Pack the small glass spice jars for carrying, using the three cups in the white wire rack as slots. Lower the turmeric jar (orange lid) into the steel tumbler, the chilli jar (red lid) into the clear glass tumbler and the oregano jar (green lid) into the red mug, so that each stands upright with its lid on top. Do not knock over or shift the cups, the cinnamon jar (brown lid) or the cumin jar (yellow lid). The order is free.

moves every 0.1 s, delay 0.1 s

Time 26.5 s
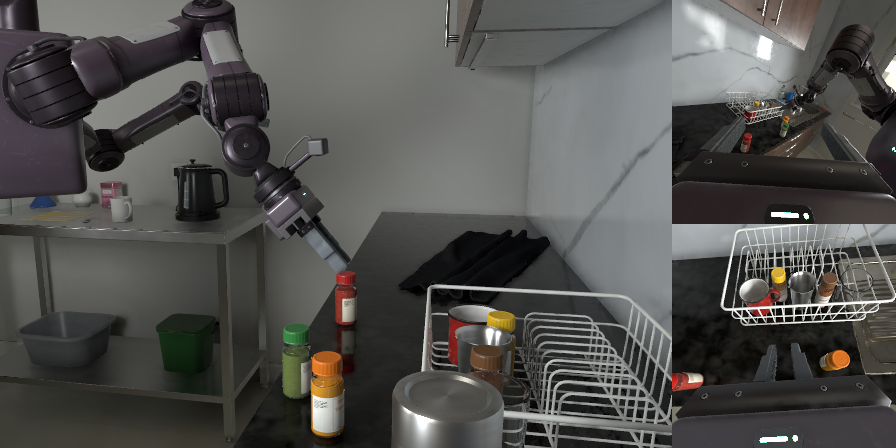C510 R500554447564576490485500401027e443460516 L449499577546507411414476454110e345520626

R461510493500502499540
R461512493500502499533
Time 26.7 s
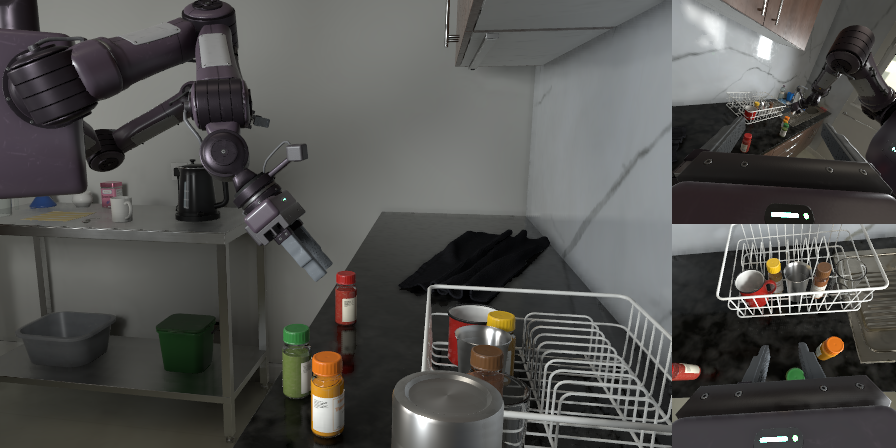C510 R492556446565575489483500401056e443461516 L448499577546507411414476454110e345520626

R469513494
R482513496
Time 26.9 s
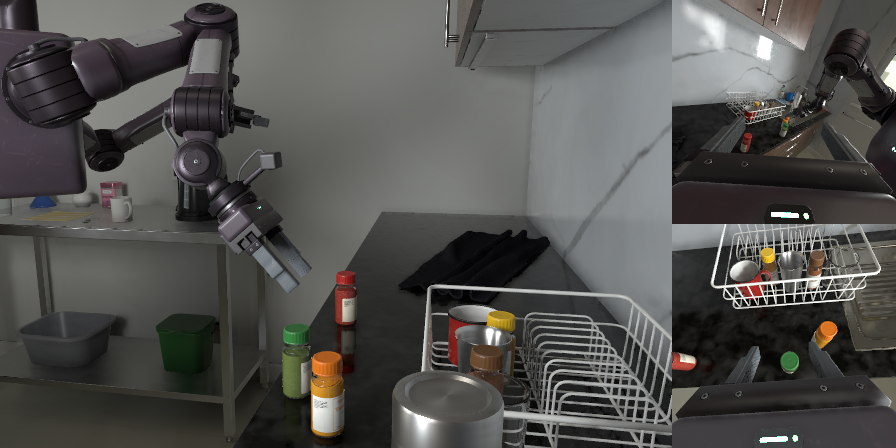C510 R485559445565575488482500402074e445463516 L448499577546507411414476454110e345520626

R492511497e506506497
hold
